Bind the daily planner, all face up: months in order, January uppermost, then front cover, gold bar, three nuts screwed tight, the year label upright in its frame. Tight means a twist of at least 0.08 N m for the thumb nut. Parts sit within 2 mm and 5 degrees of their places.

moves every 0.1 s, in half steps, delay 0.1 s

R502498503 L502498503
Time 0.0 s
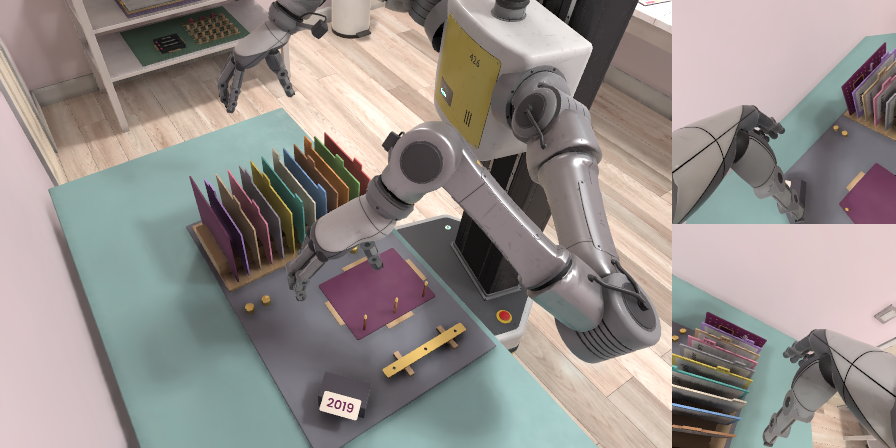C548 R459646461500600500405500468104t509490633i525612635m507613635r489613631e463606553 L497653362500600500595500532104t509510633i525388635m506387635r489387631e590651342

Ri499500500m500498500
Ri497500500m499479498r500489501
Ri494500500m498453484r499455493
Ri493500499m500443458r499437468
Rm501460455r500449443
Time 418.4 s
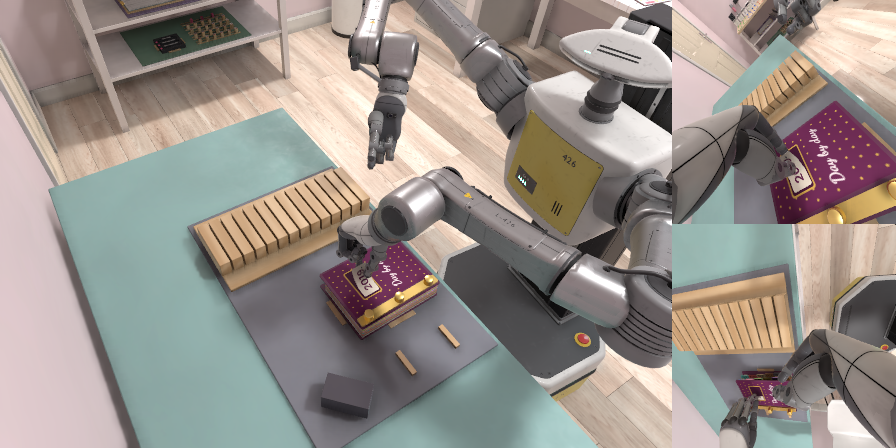C548 R515674449479517404504598517000t517539634i517563635m507547580r489543571e536630576 L510693394498598480561485422000t517461634i517437636m507453580r489457571e600643338

L500496500496500498500
hold
L503498500
hold
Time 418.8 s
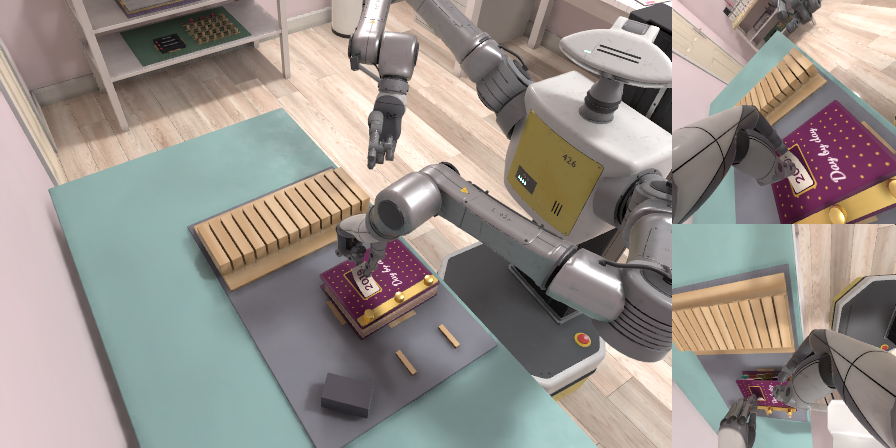C548 R515674449479517404504598517000t517539634i517563635m507547580r489543571e536630576 L510693394500598478561483422000t517461634i517437636m507453580r489457571e599642339

Li500501499
hold
hold
hold
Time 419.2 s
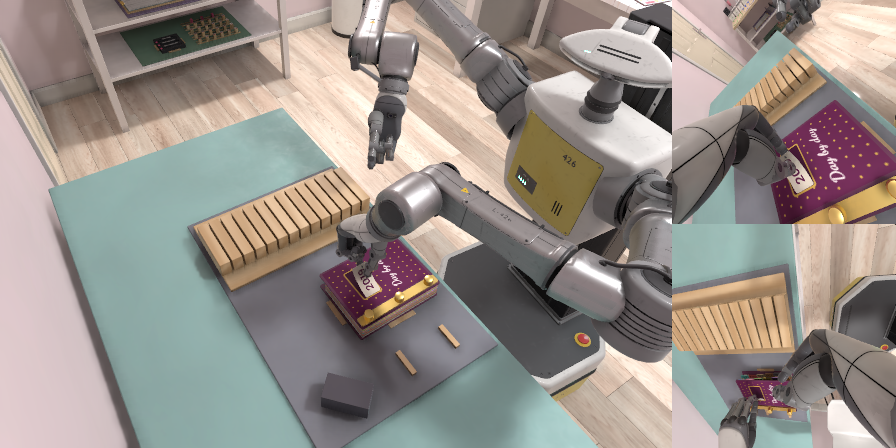C548 R515674449479517404504598517000t517539634i517563635m507547580r489543571e536630576 L510693394500598478561483422000t517461634i517439635m507453580r489457571e599642339

L502500499501500502500
Li500499501
L500502500504500502500
L501502502504500502500
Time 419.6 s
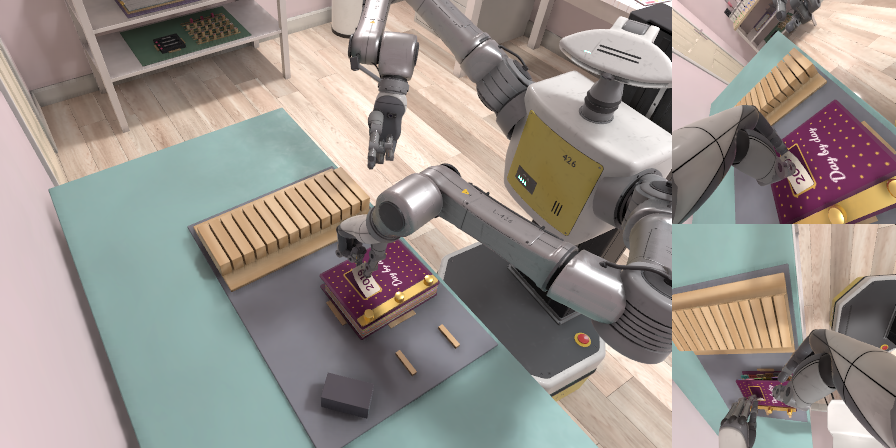C548 R515674449479517404504598517000t517539634i517563635m507547580r489543571e536630576 L510693394499598479561484422000t517461634i517438636m507453580r489457571e599642339

L501502502504500502500
hold
L502500499i499500500
hold
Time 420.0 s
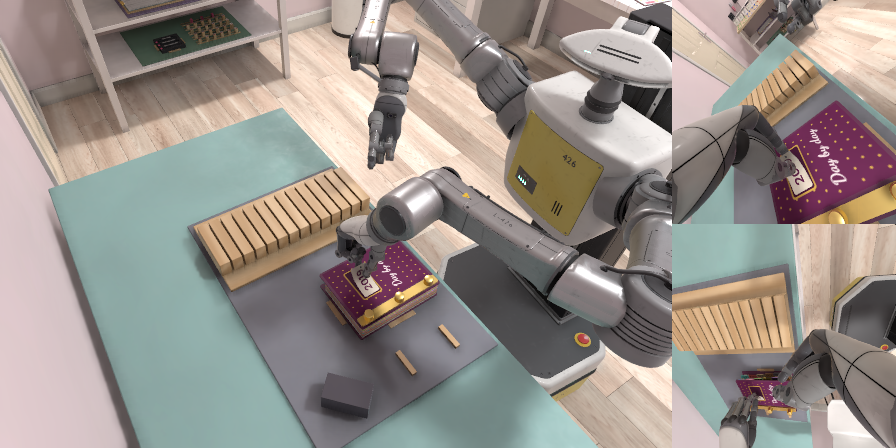C548 R515674449479517404504598517000t517539634i517563635m507547580r489543571e536630576 L509694394498598481561486422000t517461634i517438636m507453580r489457571e599643338

hold
Li500500499
hold
hold
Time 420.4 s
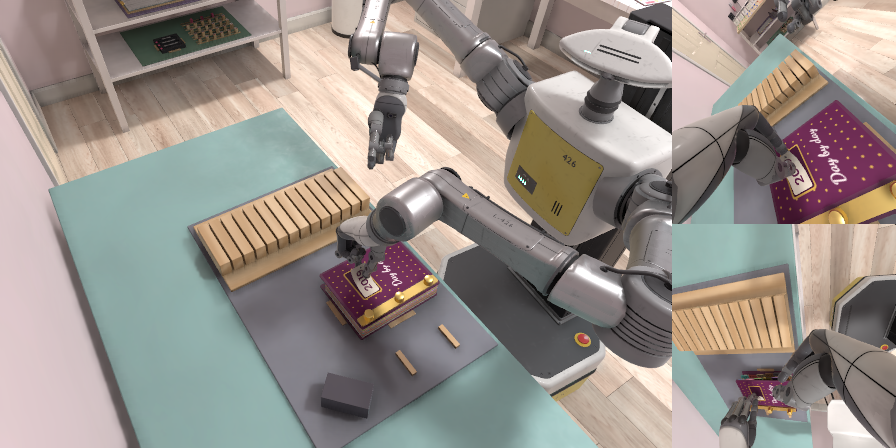C548 R515674449479517404504598517000t517539634i517563635m507547580r489543571e536630576 L509694394498598481561486422000t517461634i517438635m507453580r489457571e599643338

hold
hold
L503498500501500502500
L501500502
L500502500501500502500i499500501
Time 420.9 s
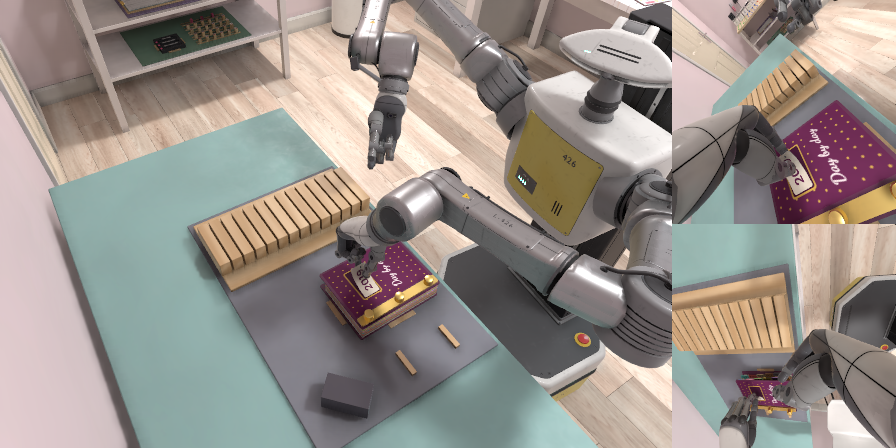C548 R515674449479517404504598517000t517539634i517563635m507547580r489543571e536630576 L509694394498598481561487422000t517461634i517438635m507453580r489457571e599643338

L500504500501500502500
L501502502504500502500
L501502502i500501500
L503502500
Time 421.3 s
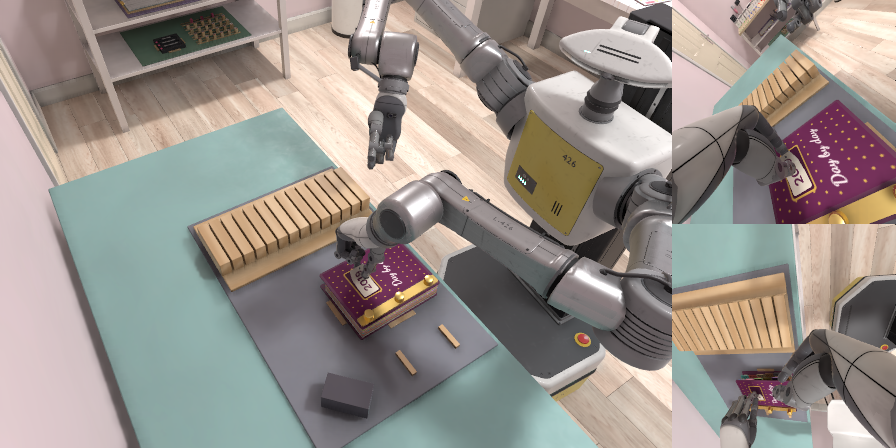C548 R515674449479517404504598517000t517539634i517563635m507547580r489543571e536630576 L509695395497598483561488422000t517461634i517438636m507453580r489457571e600644338

L503502500501500502500
hold
Li500500499
hold
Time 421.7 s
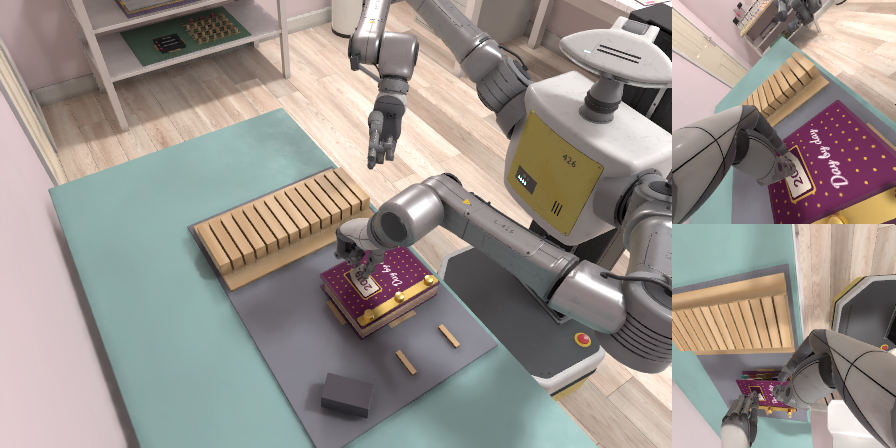C548 R515674449479517404504598517000t517539634i517563635m507547580r489543571e536630576 L509696395496599484561490422000t517461634i517438636m507453580r489457571e600645337

hold
hold
hold
L502498499502500503500
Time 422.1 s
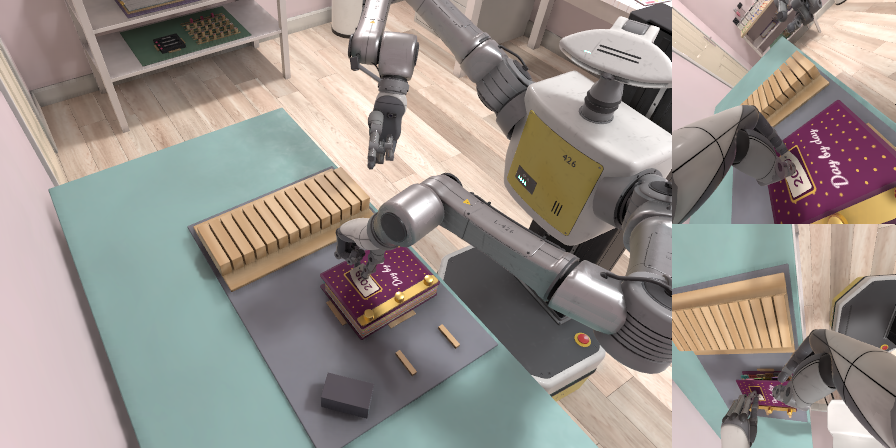C548 R515674449479517404504598517000t517539634i517563635m507547580r489543571e536630576 L509695395496599484561490422000t517461634i517438635m507453580r489457571e600645337

L503500498506500505500
L505500497510500507500
L505502497513500508500
L503500498514500510500i499500501e518514484
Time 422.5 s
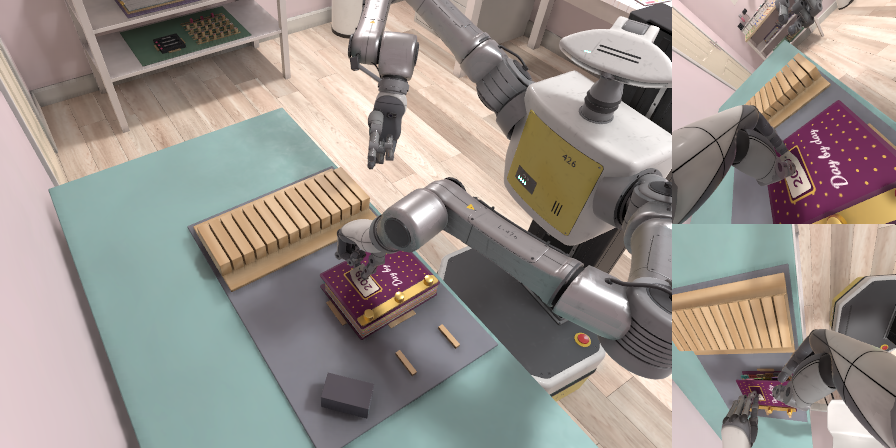C548 R515674449479517404504598517000t517539634i517563635m507547580r489543571e536630576 L509696395493599488561495421000t517461634i517438635m507453580r489457571e602647335

L505500497514500510500
L505500497514500510500
L505502497514500510500
L505502497510500507500i500499500
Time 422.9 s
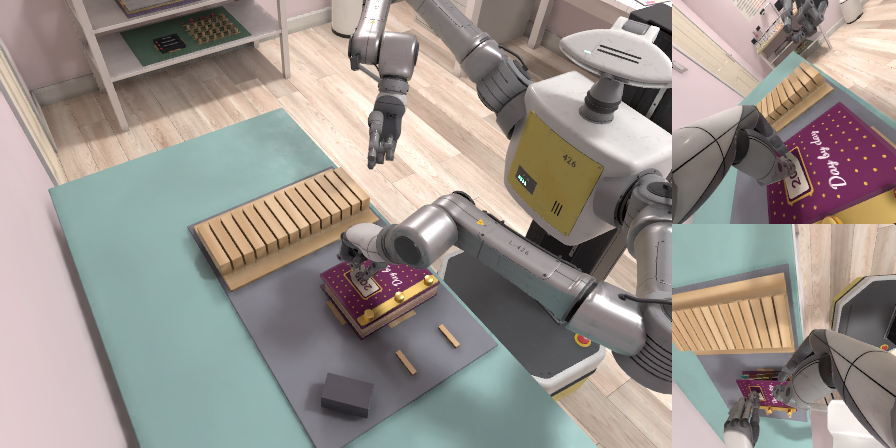C548 R515674449479517404504598517000t517539634i517563635m507547580r489543571e536630576 L509696395486599498561507421000t517461634i517438636m507453580r489457571e606650332

L503500498508500504500
L502498499505500504500i500499499
hold
hold
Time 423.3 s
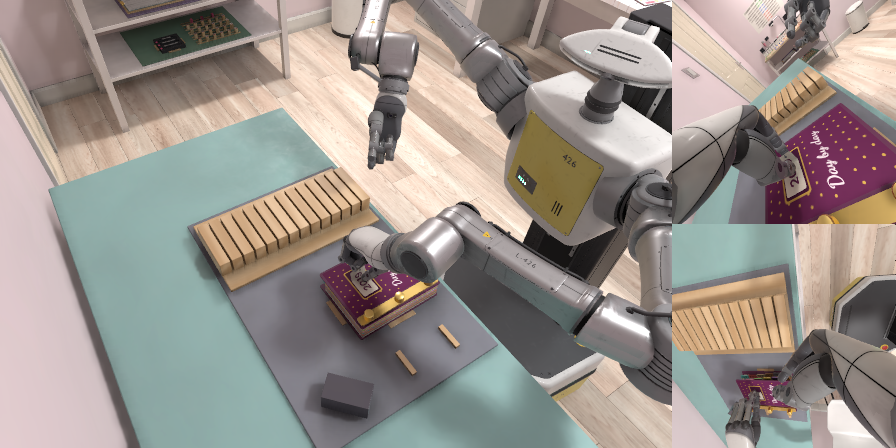C548 R515674449479517404504598517000t517539634i517563635m507547580r489543571e536630576 L509696394482598504561514422000t517461634i517438636m507453580r489457571e609652329

hold
hold
hold
L503500500i499500501
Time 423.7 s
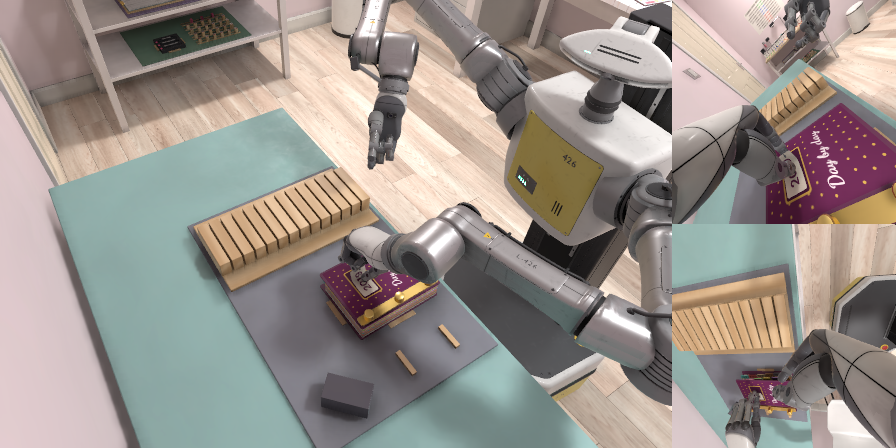C548 R515674449479517404504598517000t517539634i517563635m507547580r489543571e536630576 L509696394482598504561515422000t517461634i517438635m507453580r489457571e609652329

L503502500504500502500
L504504499505500504500
L504504499506500505500i500501500
L503506500506500505500
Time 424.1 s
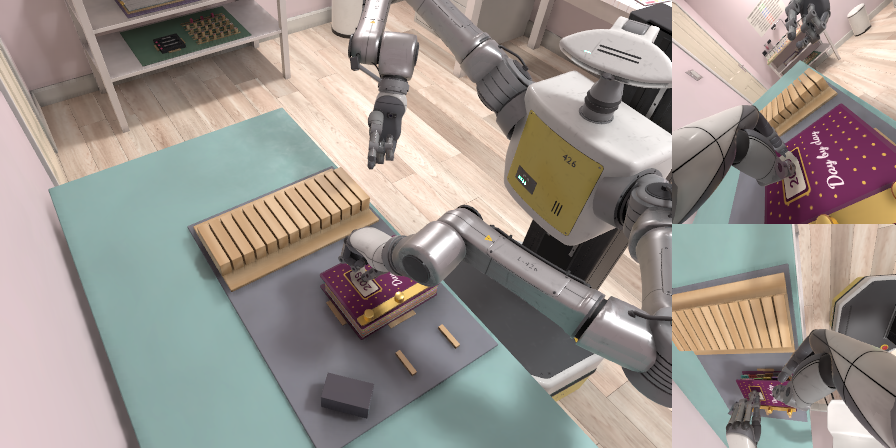C548 R515674449479517404504598517000t517539634i517563635m507547580r489543571e536630576 L509697394480598506561517422000t517461634i517437636m507453580r489457571e610653329

L503506500i500501499
L503506500503500500500
hold
hold
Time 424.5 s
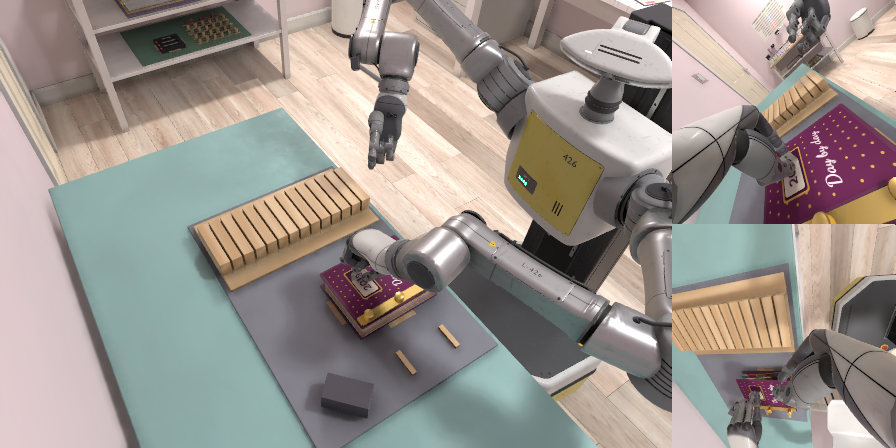C548 R515674449479517404504598517000t517539634i517563635m507547580r489543571e536630576 L510697394478597509560521423000t517460634i517438635m507453580r489457571e611655328

Lt500499500i499492500
Lt500499500i499491500
Lt500501500i499491500
Lt500501500i499491499
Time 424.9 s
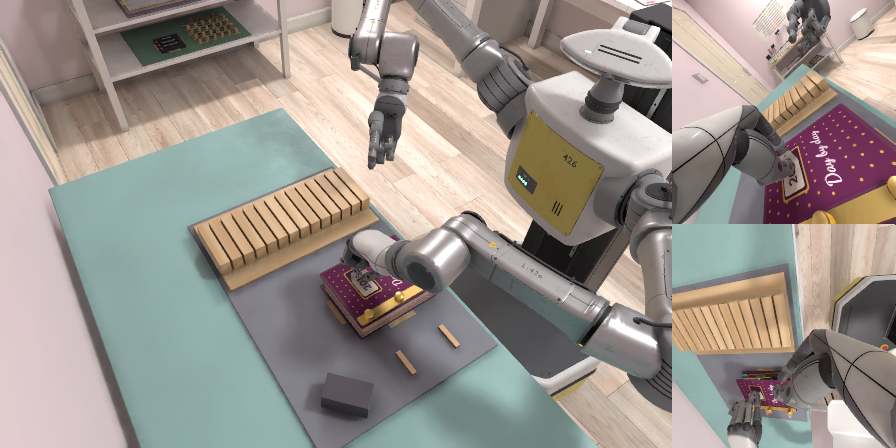C548 R515674449479517404504598517000t517539634i517563635m507547580r489543571e536630576 L510697394478597509560521423000t517459634i517435635m507453580r489457571e612655328

Li498488500
Li498485500
Li498485500
Li499491500
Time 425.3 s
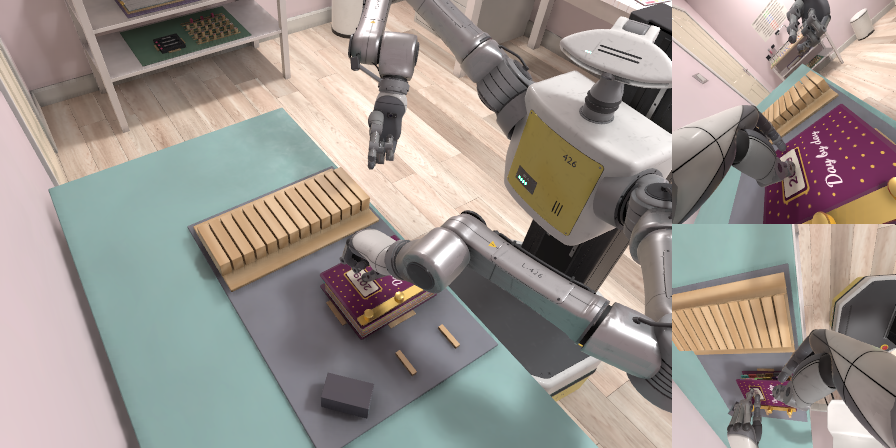C548 R515674449479517404504598517000t517539634i517563635m507547580r489543571e536630576 L510697394478597509560521423008t517461634i515419635m507453580r489457571e611655328

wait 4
L501506502
hold
L501508502
hold
hold
L501506502
L500496503
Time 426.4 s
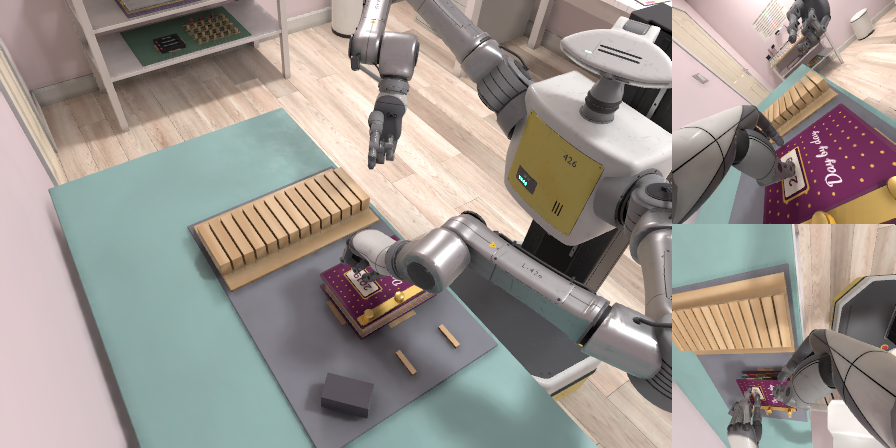C548 R515674449479517404504598517000t517539634i517563635m507547580r489543571e536630576 L510697394478597509560521423013t517460634i514410635m507453580r489457571e611655328

L497488507
L490486514
L485490520i505499500
L486500518i507499500
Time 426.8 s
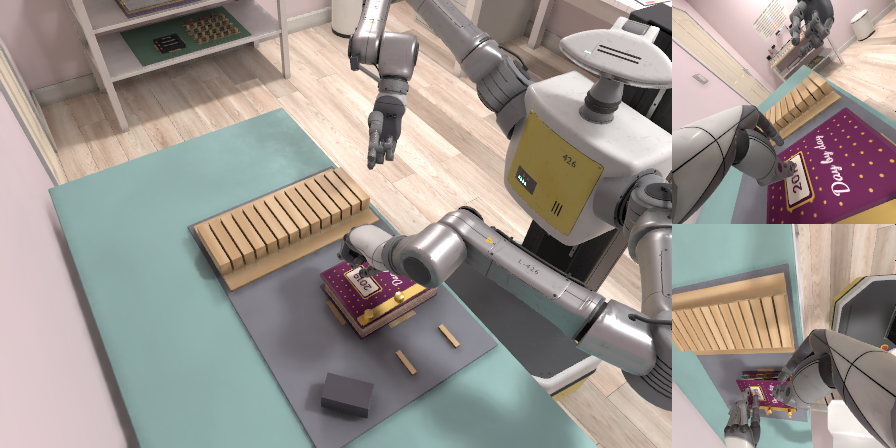C548 R515674449479517404504598517000t517539634i517563635m507547580r489543571e536630576 L508695396478597509560521423013t517460634i514410635m507453580r489457571e610654328

L490508510i508499500
L496512505
L500512503i503500500e494504502
L503508500e498500501
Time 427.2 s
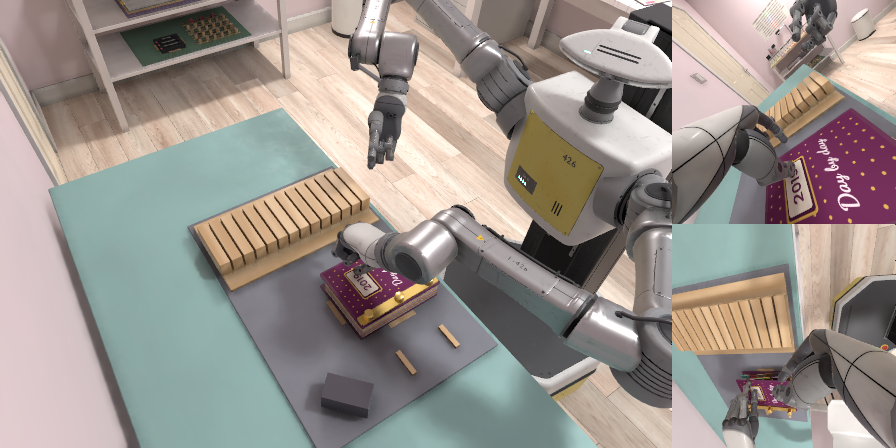C548 R515674449479517404504598517000t517539634i517563635m507547580r489543571e536630576 L506697398478597509560521423013t517460634i523409635m507453580r489457571e607655330

hold
L503498500
L503490498
L509484489
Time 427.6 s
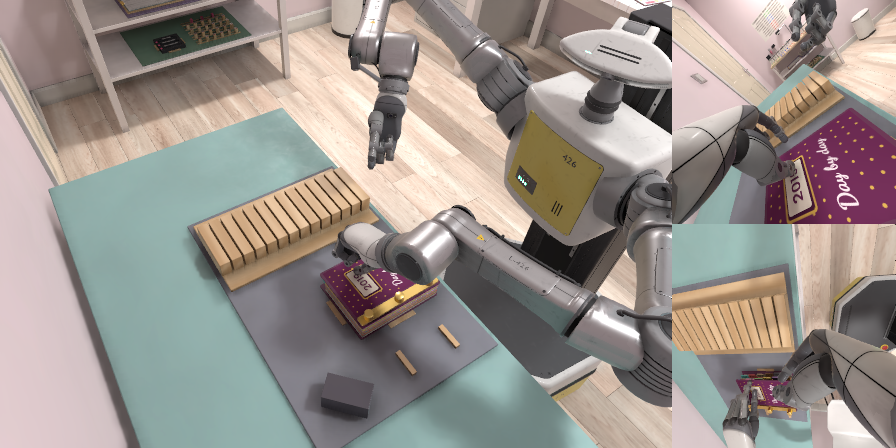C548 R515674449479517404504598517000t517539634i517563635m507547580r489543571e536631576 L506697398478597509560521423012t517460634i524409635m507453580r489457571e607654330

L518484477
L524490468i501500500
L526498464
L522504472
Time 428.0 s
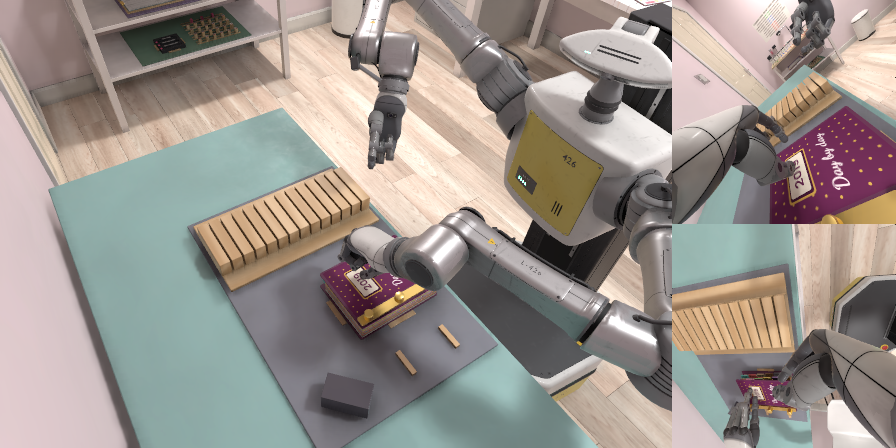C548 R515674449479517404504598517000t517539634i517563635m507547580r489543571e536631576 L509694393478597509560521423013t517460634i525409635m507453580r489457571e611654328

L514510482
L507514493
L503514498
L503508500
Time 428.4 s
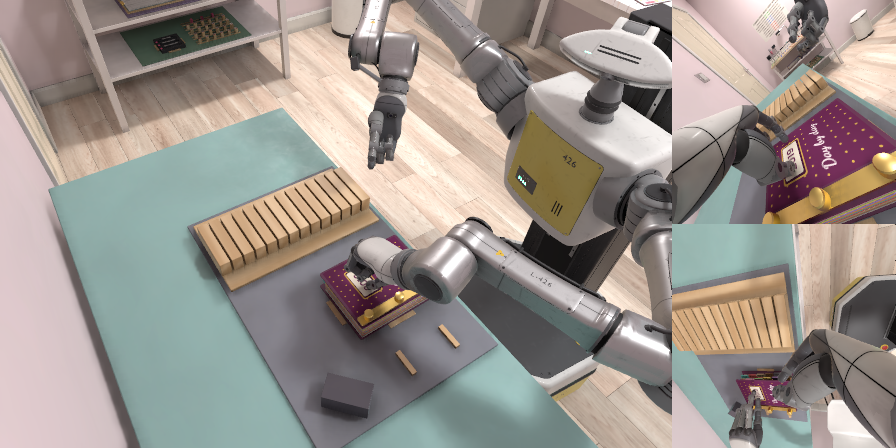C548 R515674449479517404504598517000t517539634i517563635m507547580r489543571e536631576 L512697390478597509560521423012t517460634i525409635m507453580r489457571e615656326

L503506500
hold
L501506502
L501506502
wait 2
Rt499495500i499504500 L501500502
Rt499492500i499508500 L501492502
Rt498489500i499511500 L502476499e498486504
